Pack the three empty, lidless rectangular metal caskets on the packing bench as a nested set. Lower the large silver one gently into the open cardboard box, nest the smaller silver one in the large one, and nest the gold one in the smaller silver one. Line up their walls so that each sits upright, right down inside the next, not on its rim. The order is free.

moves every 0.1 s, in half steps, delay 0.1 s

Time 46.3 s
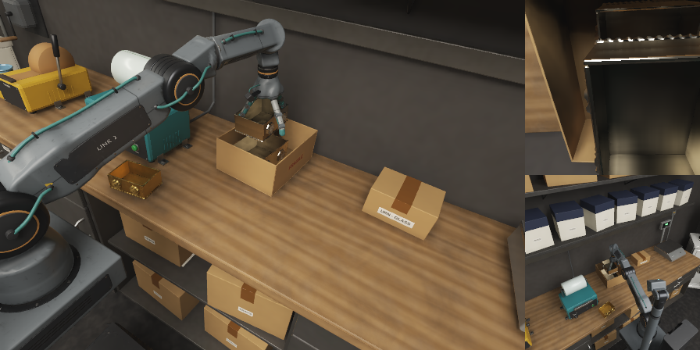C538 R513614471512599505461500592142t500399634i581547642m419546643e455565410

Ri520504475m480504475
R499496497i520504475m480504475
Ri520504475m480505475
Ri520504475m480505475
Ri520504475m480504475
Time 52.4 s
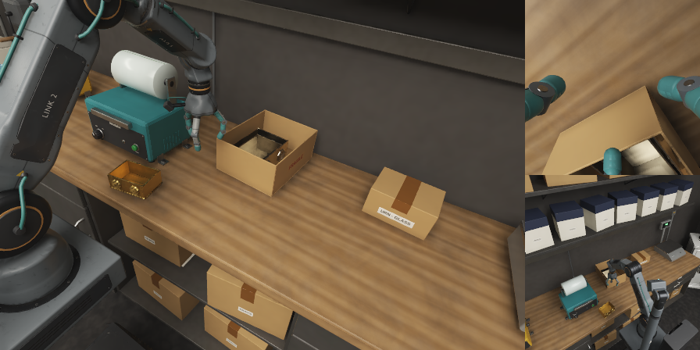C538 R461624451504600499519500598087t500448647i545526647m456526646e426523393

R362498459502542501500
R361500461501542503500
R360502465501542503500
R360510467501544503500
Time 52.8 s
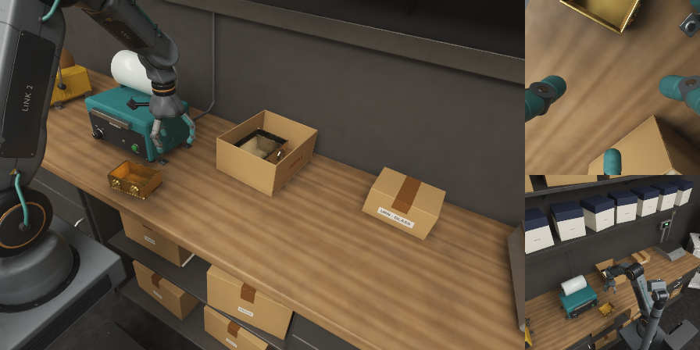C538 R438624444505600499541499591088t500448647i545526647m455526646e414515386

R363522470500544500500
R370544472500544500500
R384566476500542500500
R409588482501540503500
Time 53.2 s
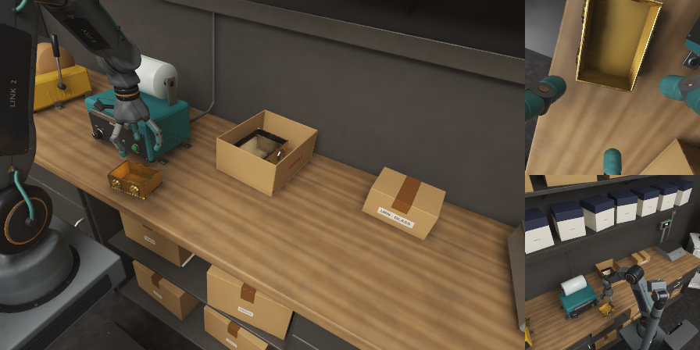C538 R416628439505600498562498578088t500448647i545526647m455526646e404512383

R435598486501538503500
R463590491501532503500
R481570494502524501500
R494542498
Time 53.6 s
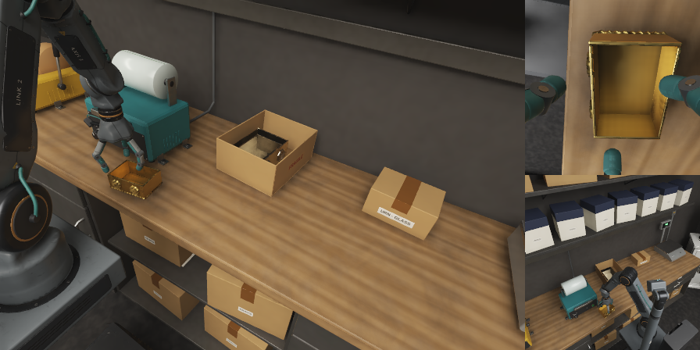C538 R405644437504600498577498564088t500448647i545526647m455526646e399516392

hold
hold
hold
R501498498
hold
